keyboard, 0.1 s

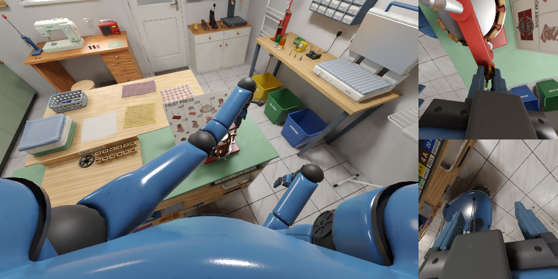R 402 754 195, 0 100 0, 94 0 -35, 94. L 157 585 508, 0 100 0, 13 0 99, 17. Base. Camera 1672, 0 83 56, 100 0 0

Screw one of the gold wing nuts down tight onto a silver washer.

L> r1 e6 x15
